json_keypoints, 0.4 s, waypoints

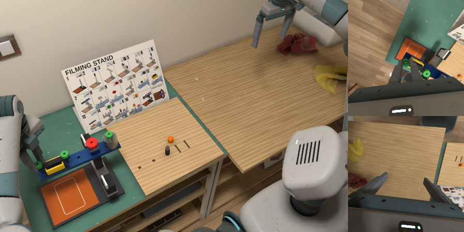R 682 -398 348, 0 0 -100, 0 100 0, 128. L 557 569 261, 0 0 -100, 65 -76 0, 24. Camera -92 431 1123, 57 -30 -76, -44 -90 2
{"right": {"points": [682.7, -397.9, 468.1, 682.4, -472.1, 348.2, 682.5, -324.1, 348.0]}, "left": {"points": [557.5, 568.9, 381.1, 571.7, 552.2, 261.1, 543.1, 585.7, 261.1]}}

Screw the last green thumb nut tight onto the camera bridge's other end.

{"right": {"points": [682.7, -398.1, 468.0, 682.5, -472.4, 348.2, 682.3, -324.4, 347.8]}, "left": {"points": [558.0, 569.2, 380.7, 559.1, 559.2, 260.7, 556.6, 579.2, 260.7]}}
